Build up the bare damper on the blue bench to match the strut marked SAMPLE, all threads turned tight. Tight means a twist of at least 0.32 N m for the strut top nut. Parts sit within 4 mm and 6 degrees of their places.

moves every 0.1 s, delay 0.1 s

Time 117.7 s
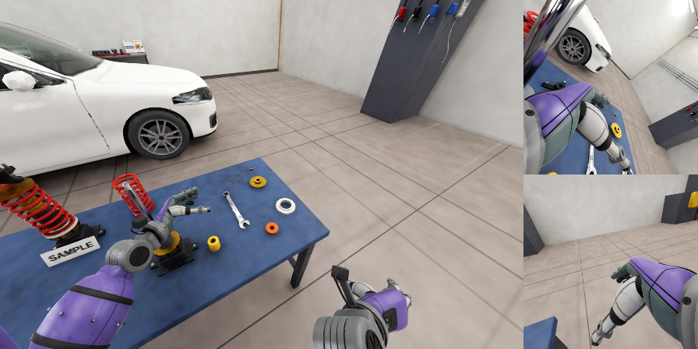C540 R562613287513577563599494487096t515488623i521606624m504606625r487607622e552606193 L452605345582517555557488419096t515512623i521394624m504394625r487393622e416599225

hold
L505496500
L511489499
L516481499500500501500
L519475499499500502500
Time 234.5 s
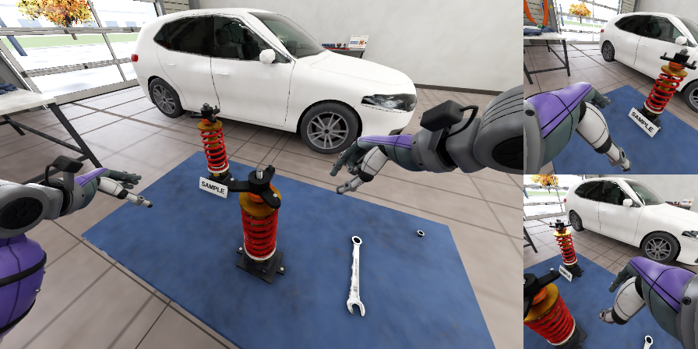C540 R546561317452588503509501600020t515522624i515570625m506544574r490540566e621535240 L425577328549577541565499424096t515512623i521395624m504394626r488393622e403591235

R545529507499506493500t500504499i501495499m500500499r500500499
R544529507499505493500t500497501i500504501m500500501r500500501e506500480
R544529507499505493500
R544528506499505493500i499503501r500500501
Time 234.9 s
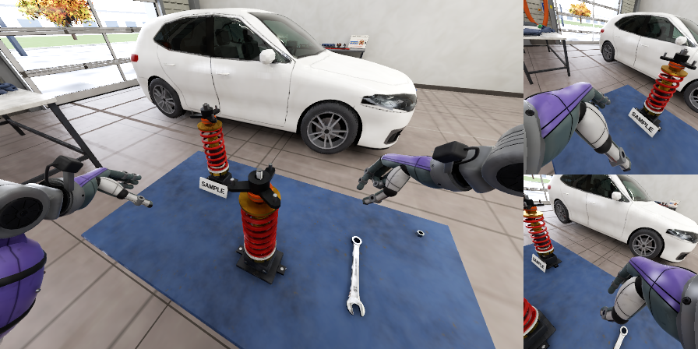C540 R566573320462592505516501599019t515523624i516570625m506543574r490541566e623536231 L425577329549577541565499424096t515512623i521395624m504394626r488393622e403591235

R545529506499505493500
R544528506499505494500
R545529507499505494500
R545529507499505493500
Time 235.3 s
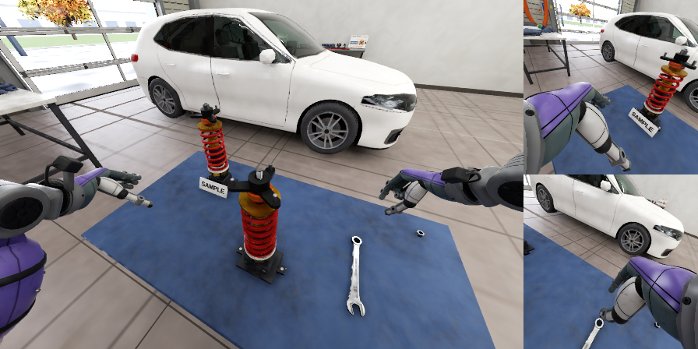C540 R586586322471595506524501597020t515522624i515571626m506543574r490540566e624538226 L425577329549577541565499424096t515512623i521395624m504394626r488393622e403591235

R544529507499505493500
R544529507498505493500
R544529507498505493500
R544528506498505494500e498505507
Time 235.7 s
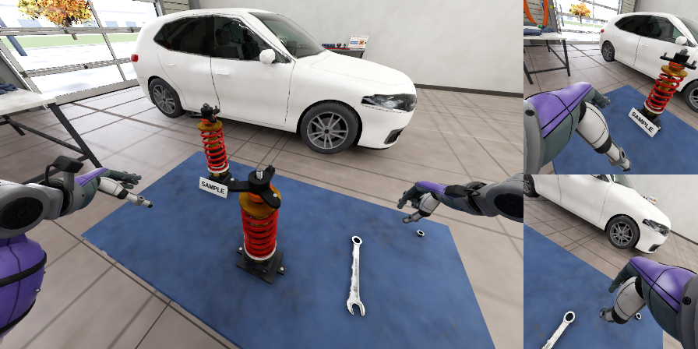C540 R605599325481598505530501595020t515522624i515571626m506543574r490540566e623540227 L425577328549577541565499424096t515512623i521395624m504394626r488393622e403591235

R545529506498506494500e498504508
R545528507499506493500
R544529508498505493500
R545529507498505493500
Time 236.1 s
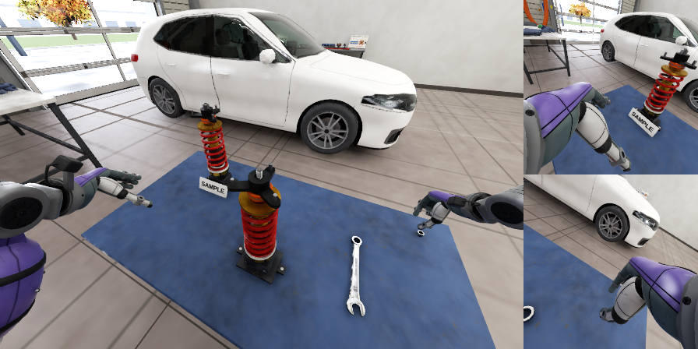C540 R625611328490599502538502592020t515522624i515571626m506543574r490540566e622543231 L425577328549577541565499424096t515512623i521395624m504394626r488393622e403591235

R542528507499505494500
R540527506499505494500
R531521505499504495500
R521513504499502496500
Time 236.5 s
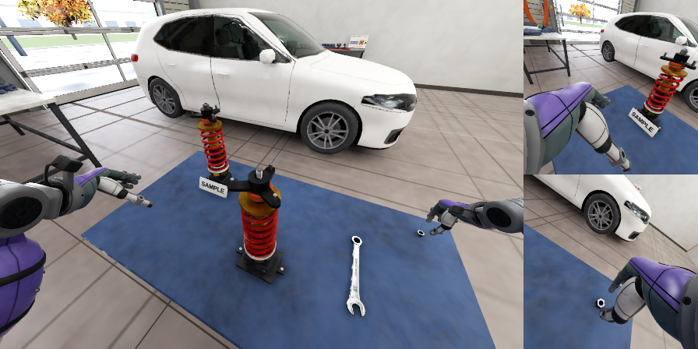C540 R642622330498600500544501590020t515522624i515571626m506543574r490540566e619549238 L425577328549577541565499424096t515512623i521395624m504394626r488393622e403591235

R511507503
R504502501500501499500
hold
hold
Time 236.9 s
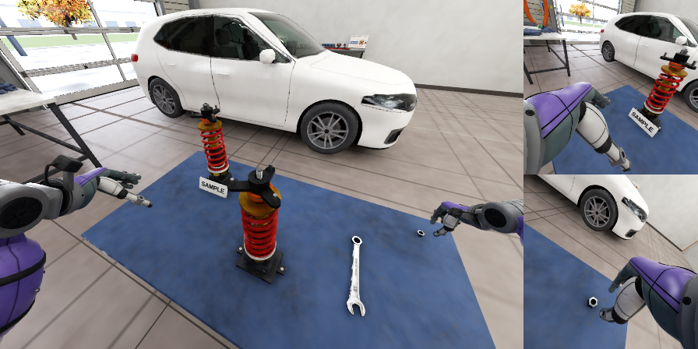C540 R645624330500600500545500589020t515522624i515571626m506543574r490540566e618550240 L425577328549577541565499424096t515512623i521395624m504394626r488393622e403591235

hold
hold
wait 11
R499502501
R496507503500501500500
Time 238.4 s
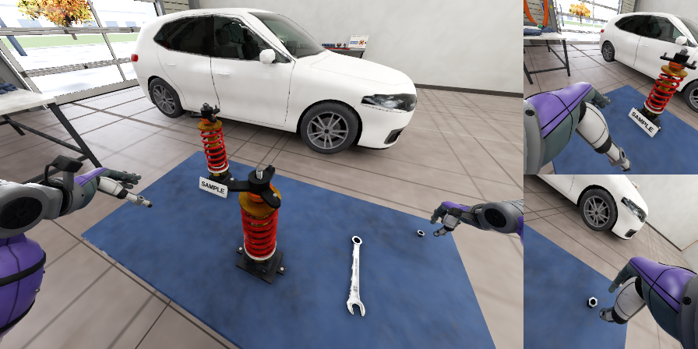C540 R645624331500600500545500589020t515522624i515571626m506543574r490540566e618550240 L425577328549577541565499424096t515512623i521395624m504394626r488393622e403591235

R494513504500503500500
R494516504500503500500
R495516504500503500500
R496515502
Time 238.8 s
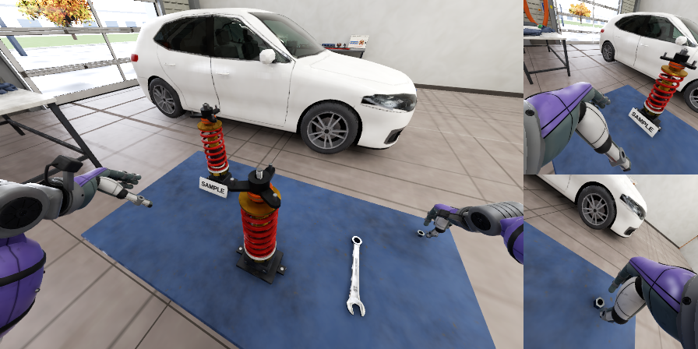C540 R643630332500600500549500587020t515522624i515571626m506543574r490540566e615553243 L425577328549577541565499424096t515512623i521395624m504394626r488393622e403591235

R498514501e495504506
R499513500
R500511501
R500508500
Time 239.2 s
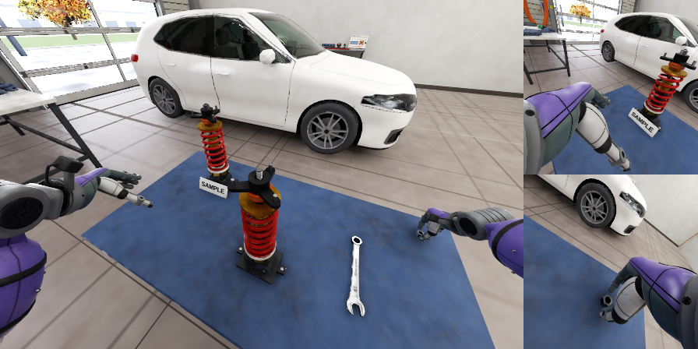C540 R642636332500600500549500587020t515522624i515571626m506543574r490540566e613556246 L425577329549577541565499424096t515512623i521395624m504394626r488393622e404591235

hold
Ri500501500
Rt500503500i500497500
Rt500506500i500495500
hold
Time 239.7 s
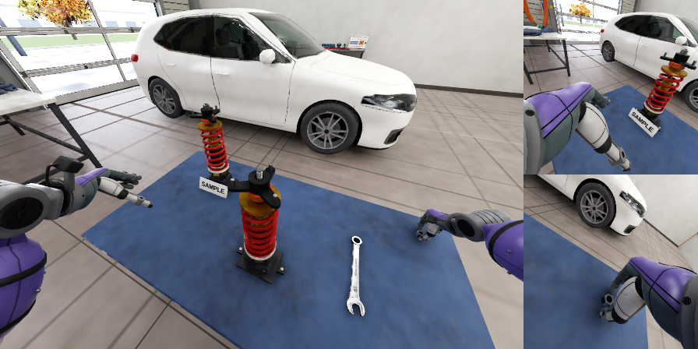C540 R642636333500600500549500587017t515525624i515569626m506543574r490540566e613556246 L425577329549577541565499424096t515512623i521395624m504394626r488393622e404591235

Rt500505500i500494500
Rt500504500i501494500
Rt500504500i501493500
Rt500504500i501492499
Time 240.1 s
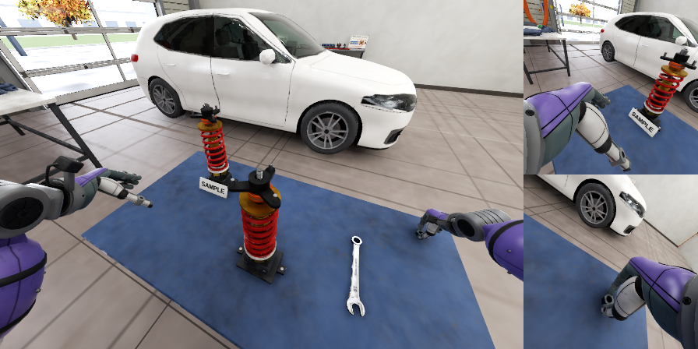C540 R642636333500600501549500587008t515530624i515564626m506543574r490540566e613556246 L425577329549577541565499424096t515512623i521395624m504394626r488393622e404591235

Rt500504500i501492499
Rt500502499i500495498
Rt500508497i501491497m500500498r500500498
Rt501514495i502486495m500500497r500500497
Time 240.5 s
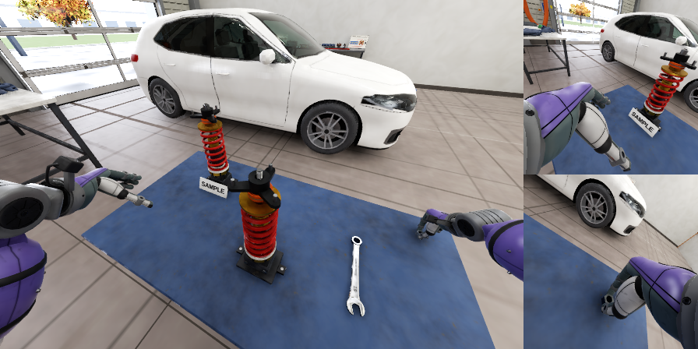C540 R642636333500600500549500587006t515531624i515561625m506544574r490541566e613556246 L425577329549577541565499424096t515512623i521395624m504394626r488393622e404591235

Rt501515495i502486495m500500497
Rm500500497r500500497
Rm500500497r500500497
Rm500500497
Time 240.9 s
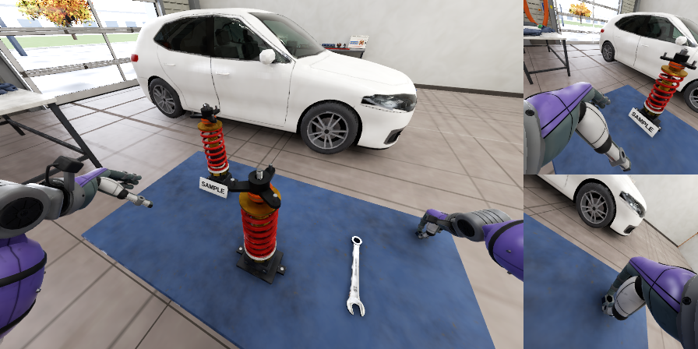C540 R642636333500600500549500587005t515532624i515561625m506544570r490541562e613556246 L425577329549577541565499424096t515512623i521395624m504394626r488393622e404591235

Rm500500497r500500497
hold
Rm500500497r500501497
hold
Rm500500497r500501498
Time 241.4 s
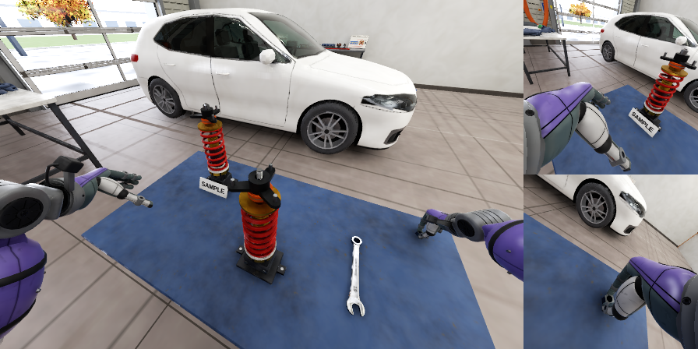C540 R642636333500600500549500587005t515532624i515561625m507544565r490541558e613556246 L425577329549577541565499424096t515512623i521395624m504394626r488393622e404591235

hold
hold
R500490499m500501498r500501499
R499478499
R495468499500499500500
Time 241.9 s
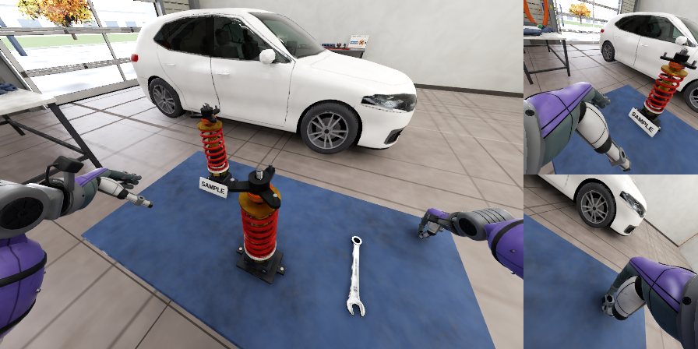C540 R642632332500600500549500587006t515532624i515561625m507545563r490543556e615554244 L425577328549577541565499424096t515512623i521395624m504394626r488393622e403591235

R488465498500498500500
R478463497500495500500
R467463496500492500500
R461465495500491500500
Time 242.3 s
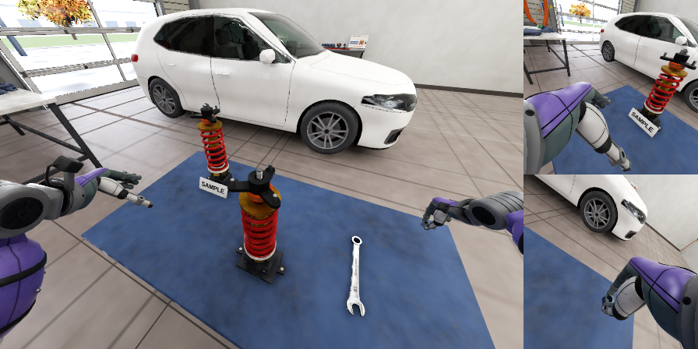C540 R633617331501600501543499590006t515532624i515561625m507545562r490543556e620547237 L425577329549577541565499424096t515512623i521395624m504394626r488393622e404591235

R459465495499491501500e507483489
R458465495499491501500
R457465494499491501500
R458466494500491501500
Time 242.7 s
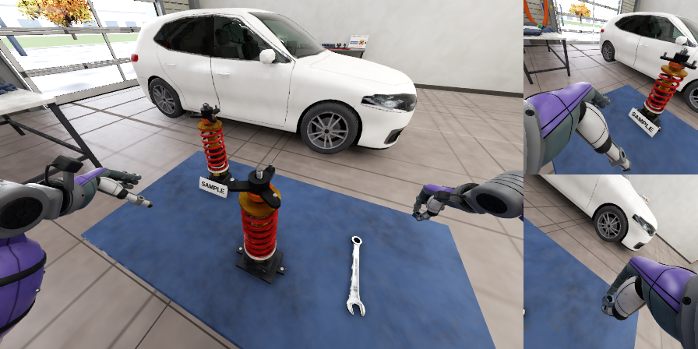C540 R615601329500600500531500595006t515532624i515561625m507545562r490543556e622541232 L425577328549577541565499424096t515512623i521395624m504394626r488393622e403591235

R458466495500490501500
R458465495499490500500
R458465495499490500500
R457466495500491501500
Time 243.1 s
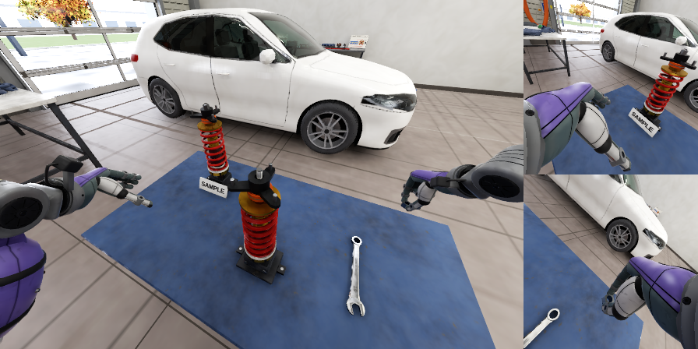C540 R597586327501600501517499599006t515532624i515561625m507545562r490543556e622537233 L425577328549577541565499424096t515512623i521395624m504394626r488393622e403591235

R456467494499491501500e498491510
R457469495499491500500e496490515
R455469495500490500500e495490517
R455472494500490501500e494490518
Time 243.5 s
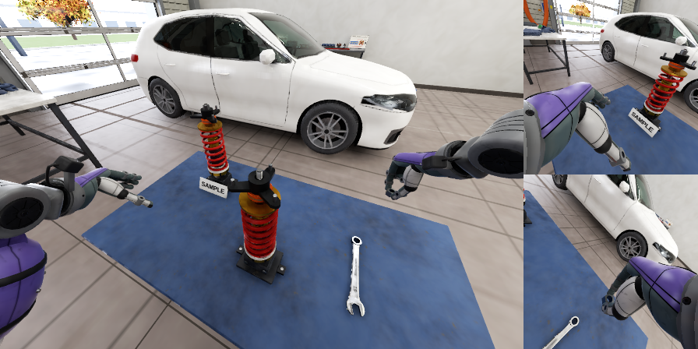C540 R578573325500600501503499600006t515532624i515561625m507545562r490543556e621534239 L425577329549577541565499424096t515512623i521395624m504394626r488393622e404591235

R455472494499491501500
R453473494499491500500
R452475494500491500500
R452476494500491501500
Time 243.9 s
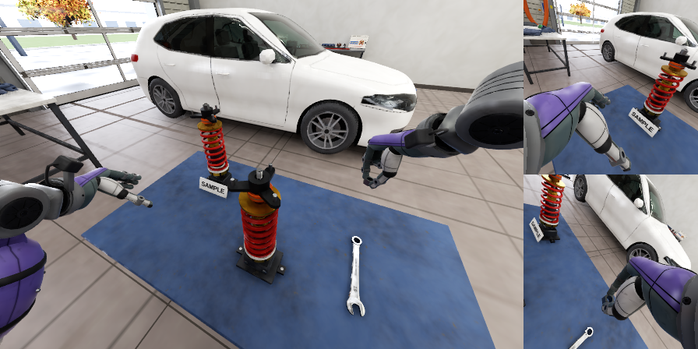C540 R557561322500600501490499599006t515532624i515561625m507545562r490543556e616529249 L425577328549577541565499424096t515512623i521395624m504394626r488393622e403591235

R452477494500491501500
R452478494500491500500e480485529
R451477494500490500500
R451477494499490500500
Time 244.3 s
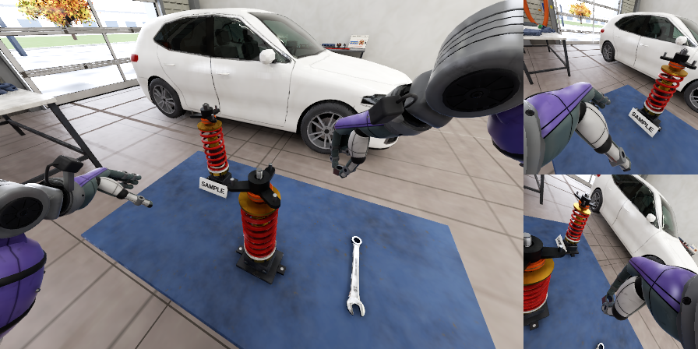C540 R537551320500600501476499597006t515532624i515561625m507545562r490543556e608523262 L425577328549577541565499424096t515512623i521395624m504394626r488393622e403591235

R451477493499491500500
R452478493500491501500
R457480494500492501500
R466484495500494500500
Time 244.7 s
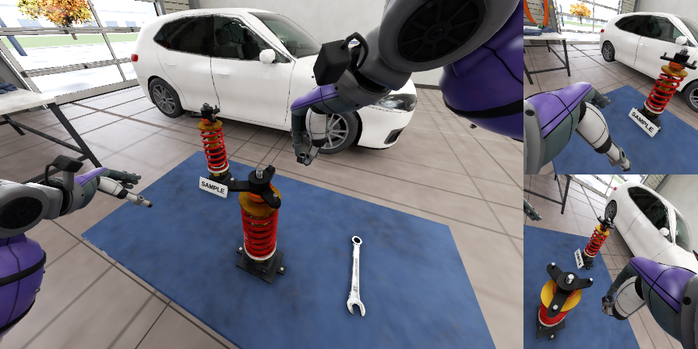C540 R516541317499600500463500593006t515532624i515561625m507545562r490543556e595517274 L425577328549577541565499424096t515512623i521395624m504394626r488393622e403591235

R476489497500496500500e483489510
R488495499500497501500e491493504
R496498500
hold
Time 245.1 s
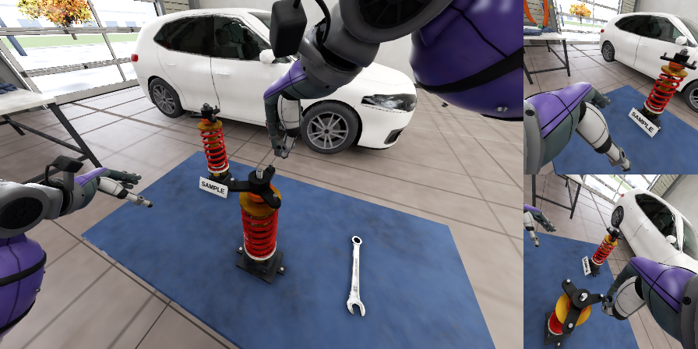C540 R510538316499600500459500591006t515532624i515561625m507545562r490543556e590514277 L425577329549577541565499424096t515512623i521395624m504394626r488393622e403591235

hold
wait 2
R492501496
R485501493
R482501492
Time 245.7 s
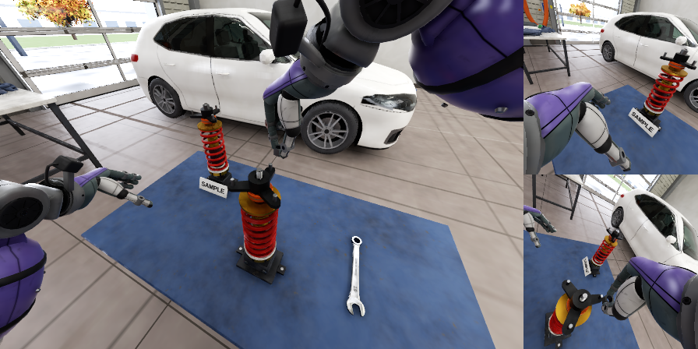C540 R507539315499600500459500591006t515532624i515561625m507545562r490543556e588514278 L425577328549577541565499424096t515512623i521395624m504394626r488393622e403591235

R484502492
R488504494
R492506496
R495509498
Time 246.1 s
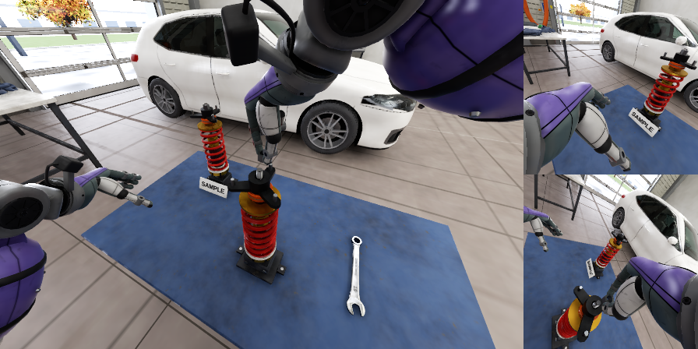C540 R502540312499600500459500591006t515532624i515561625m507545562r490543556e584513280 L425577328549577541565499424096t515512623i521395624m504394626r488393622e403591235

R498510499
R500509500
R500509500
R500509500
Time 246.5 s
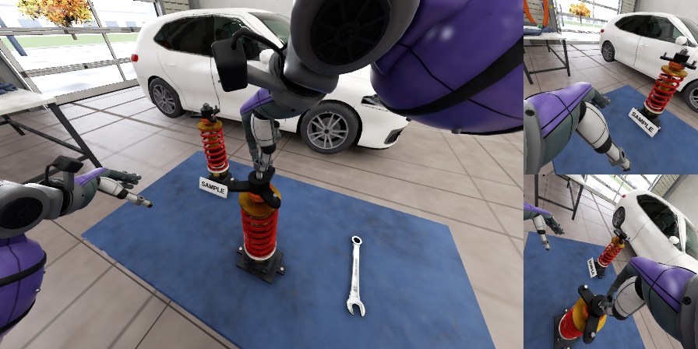C540 R501544312499600500459500591006t515532624i515561625m507545562r490543556e584516281 L425577328549577541565499424096t515512623i521395624m504394626r488393622e403591235

R500509500
hold
hold
hold
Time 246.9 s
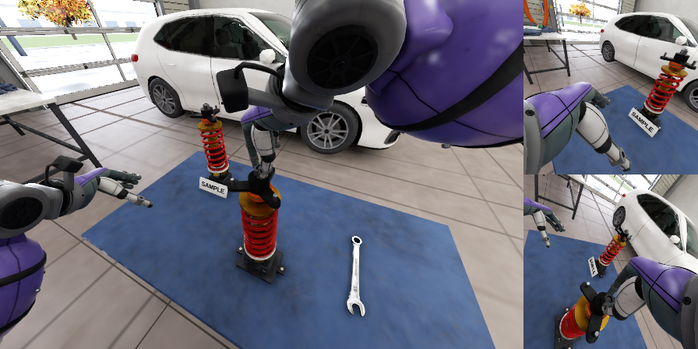C540 R501547312499600500459500591006t515532624i516560625m507545562r490543556e584517281 L425577328549577541565499424096t515512623i521395624m504394626r488393622e403591235

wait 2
R500501501500523499500t502516495i502485495
R500501501500542499500t502513497i502488497e470477509
R499500501501534499500t500504499i500496499
R500501500500515500500t500499500i500501500
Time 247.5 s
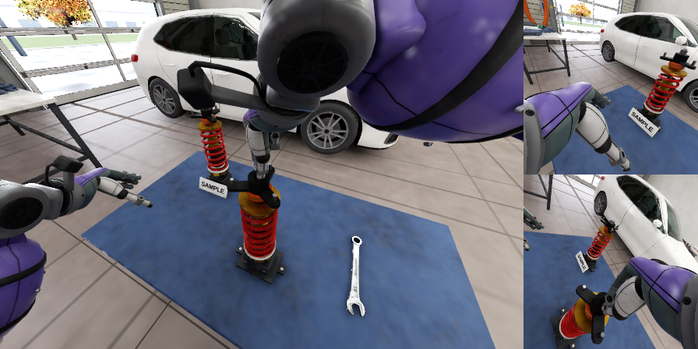C540 R501547312500600500495500600006t515531624i516560625m507545562r490543556e576511283 L425577328549577541565499424096t515512623i521395624m504394626r488393622e404591235

Ri500502500
Rt501499500i500502500
Rt501498500i500503500
R499500500500496499500t501496500i500504500
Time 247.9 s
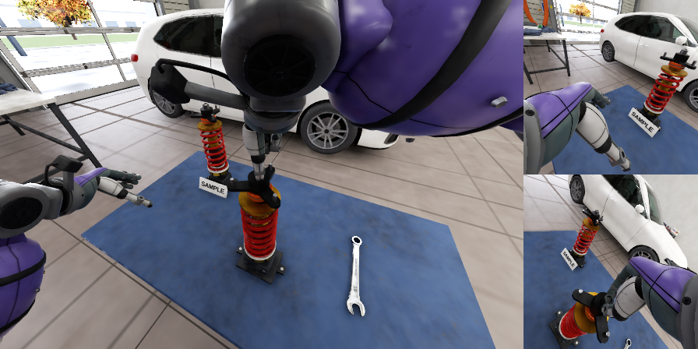C540 R501547312499600500502500600010t515529624i516563625m507545562r490543556e575510283 L425577328549577541565499424096t515512623i521395624m504394626r488393622e403591235

R500500500500477499500
R500500500500456500500t500498500i500503500m500499505r500499504
R501500500500445501500m500499506r500498506
R501500500500443501500i500502500m500500507r500497507
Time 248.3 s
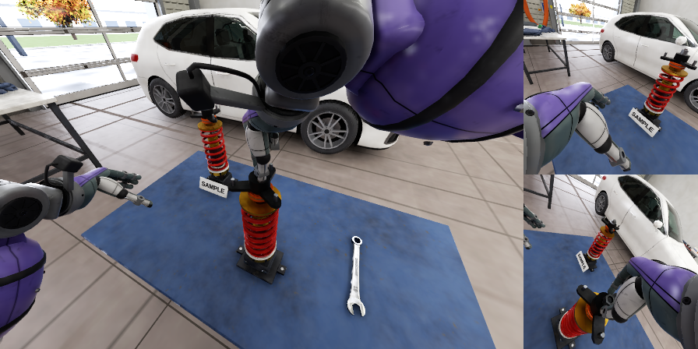C540 R500547312501600500460501592015t515526624i516567625m507544565r490542558e585518281 L425577328549577541565499424096t515512623i521395624m504394626r488393622e403591235

R500500501500443501500r500499505e514524495
R500500501500444501500m499501504r500500504
R500499501500444501500
R500500500500443501500t500503500i500497500m500499504
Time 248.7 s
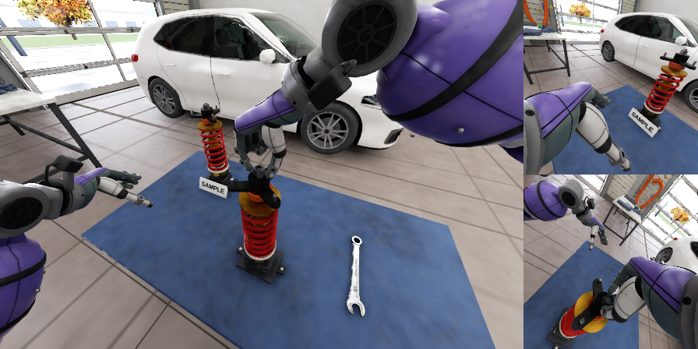C540 R501547312501600500405501532016t515526624i516568626m506545571r490540565e586527281 L425577329549577541565499424096t515512623i521395624m504394626r488393622e403591235

R500500500500443500500t500505500i500495500m500499503r500500501
R500500500500447500500i500495500
R499500499500466500500t500504500i500495500
R499500499500487500500t500503500i500494500
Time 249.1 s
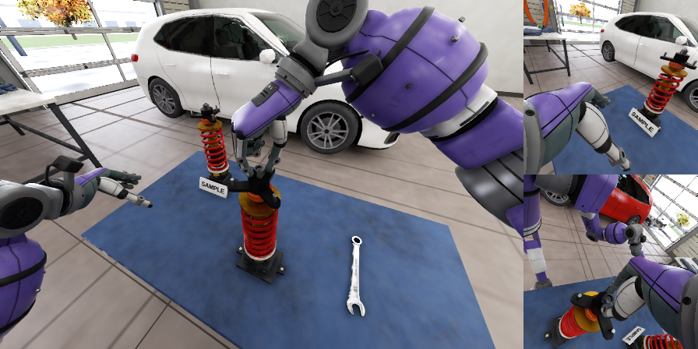C540 R501547312499600500410499456009t515530624i516564626m506544574r490540566e573531287 L425577328549577541565499424096t515512623i521395624m504394626r488393622e404591235

Rt500499500i500494500
Rt500501500i500498500
Rt501508498i501492497m500500499r500500499
Rt501515496i502487495m500500497r500500497
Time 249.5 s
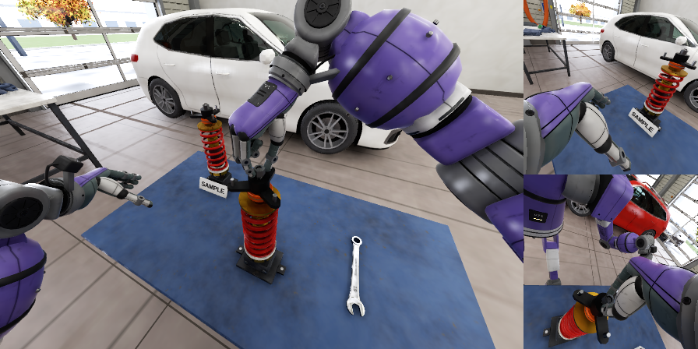C540 R500547312499600500413500451008t515529625i515561626m506544574r490540566e572530287 L425577329549577541565499424096t515512623i521395624m504394626r488393622e403591235

Rt502519494i503483493
R501500501500504500500m500500497r500500497
R501500501500523500500i503483494m500500497r500500497e520496493
R501500501500543500500m500500497
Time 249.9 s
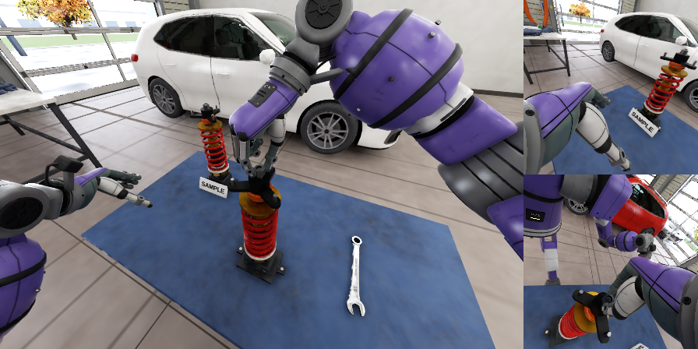C540 R500547312500600500407500464005t515531624i516560625m506544570r490540562e576530286 L425577328549577541565499424096t515512623i521395624m504394626r488393622e404591235

R501500500500552500500m500500497r500500497
R500500500500555500500
R500500500500554500500m500500497r500501497
R500500500500554501500
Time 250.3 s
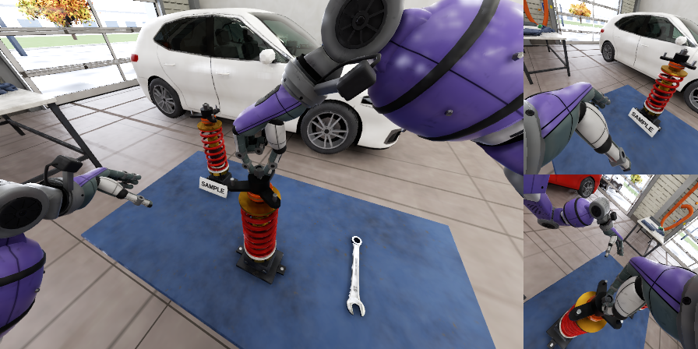C540 R500547312501600500409501540005t515532624i516560626m506544567r490541559e588525280 L425577328549577541565499424096t515512623i521395624m504394626r488393622e403591235

R500500500501554501500
R500500500501553500500m500500497r500501498
R500500500500554500500e476469507
R500500500500550500500t502513496i502487495
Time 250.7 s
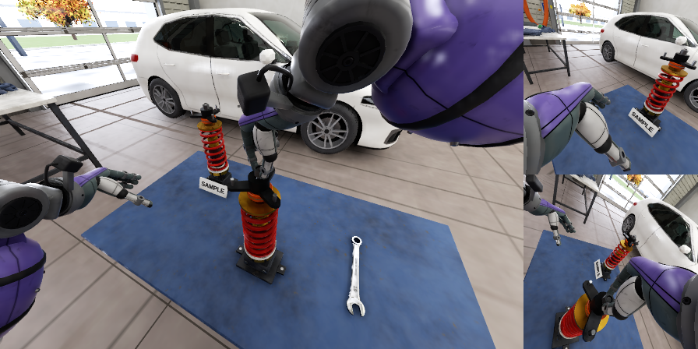C540 R501547312500600499466500594005t514532624i516560626m506544564r490542556e583514281 L425577329549577541565499424096t515512623i521395624m504394626r488393622e403591235

R500500500501533500500t501504499i501495499m500500501r500500501
R500500501501515499500t500499500i500501500m500500502r500499501
R500500500500504499500t501499500i500502500r500499501
Rt501499500
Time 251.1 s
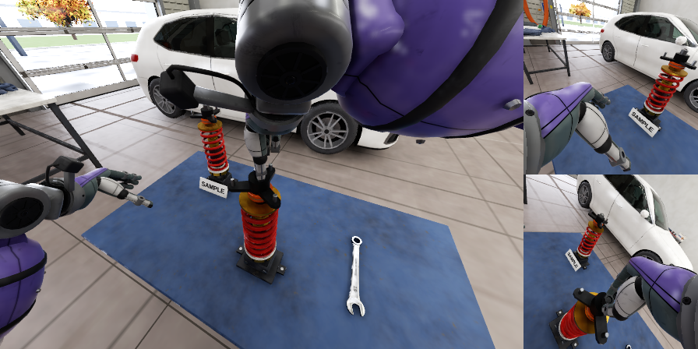C540 R501547312500600500496500600008t514529624i516562626m506544565r490541557e577510283 L425577329549577541565499424096t515512623i521395624m504394626r488393622e404591235

Rt501498500i500502500
Rt501495500i499507500m500500502r500500502
Rt501495500i499506500r500499505
Rt500498500m500500502r500499506
Rm500500502r500499506
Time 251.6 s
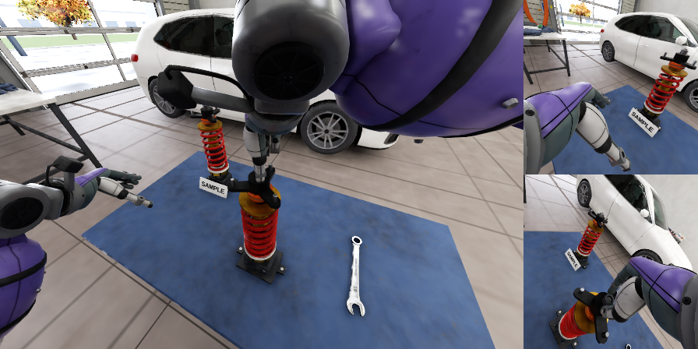C540 R501547312500600500496500600016t515525624i515568626m506544567r490541561e577510283 L425577329549577541565499424096t515512623i521395624m504394626r488393622e404591235

Rm500500502
Rm500500502
Rm500500502r500500501
R500500500500496500500m500500502
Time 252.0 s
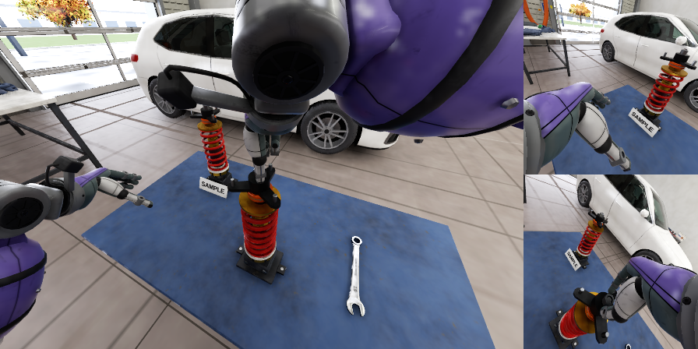C540 R501547312500600500496500600016t515525624i515569626m507544570r490540565e577510283 L425577329549577541565499424096t515512623i521395624m504394626r488393622e404591235

R500500500500477500500m500500502
R500500500499456500500m500500502
R501500500499445500500m500500502
R500500500500444501500m500500502
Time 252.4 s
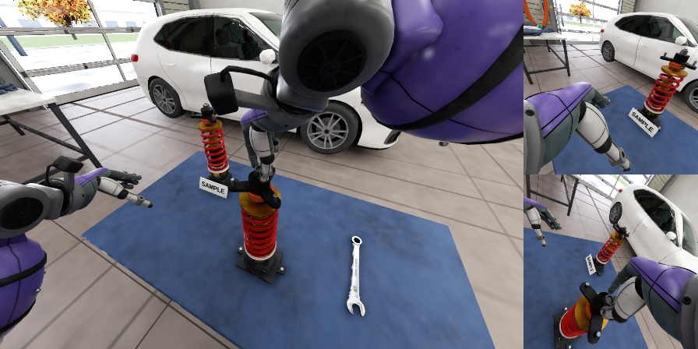C540 R500547312501600499445501583016t515525624i515569626m507544572r490540566e586517280 L425577329549577541565499424096t515512623i521395624m504394626r488393622e403591235

R500500500500444501500m500500502
R500500500500443501500
R500500501500443501500e485518510
R500501501500443500500t500503500i500496500
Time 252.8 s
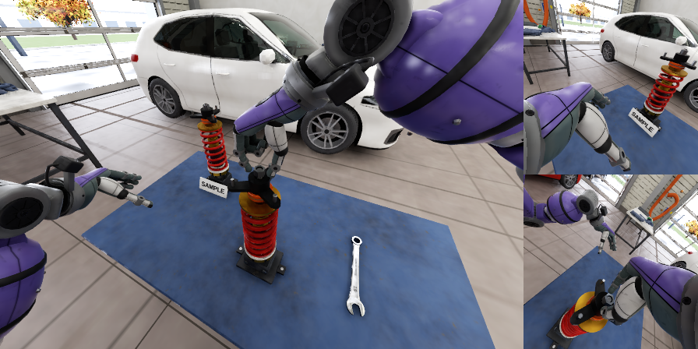C540 R501547312500600500401500516016t515525624i515569626m507544574r490540566e586527281 L425577328549577541565499424096t515512623i521395624m504394626r488393622e403591235

R499501500500443500500t500505500i500494500
R499500499500447500500i500494500
R500500499500467500500t500504500i500494500
R500500500500487500500t500504500i500493500
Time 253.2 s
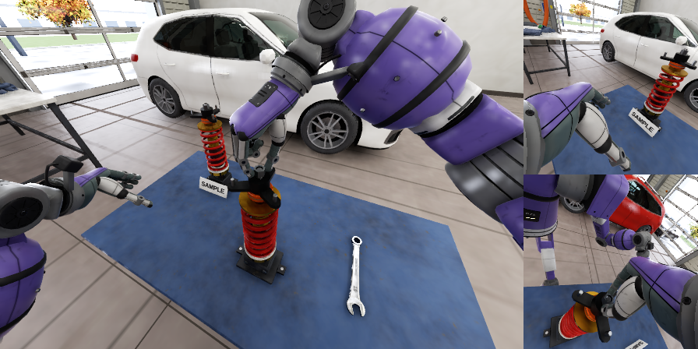C540 R501547312499600500415499448009t515529624i515563626m507544574r490540566e572530287 L425577328549577541565499424096t515512623i521395624m504394626r488393622e404591235

Rt500500499i500497500
Rt500506498i501492497
R500500500500500499500t501513496i502486494m500500497r500500497
R500500500500504499500t502517495i503482493
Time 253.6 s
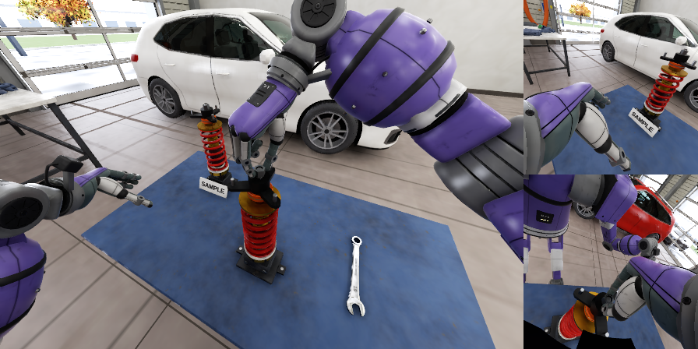C540 R500547312500600500416500446007t515530624i515561626m507544573r490540565e571529288 L425577328549577541565499424096t515512623i521395624m504394626r488393622e403591235

R501500500500524500500m500500497r500500497e521497493
R501500500500545500500m500500497r500500497
R501500500500556500500m500500497
R501500500500557500500m500500497r500500497
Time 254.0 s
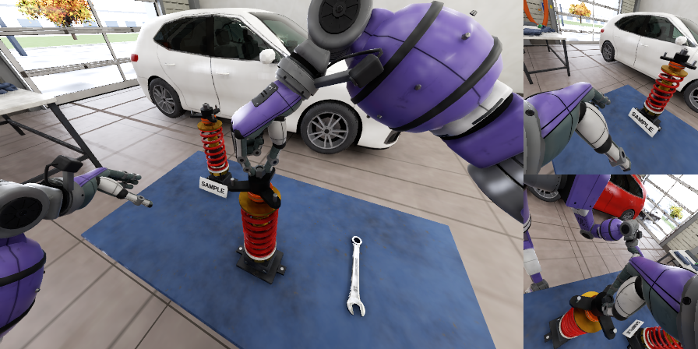C540 R500547312501600500400501498006t515531624i516560625m507544569r490540561e583528283 L425577328549577541565499424096t515512623i521395624m504394626r488393622e403591235

R501500500500557501500
R500500500501556501500m500500497r500501497e514474489
R500500500501556500500
R500500500500558500500
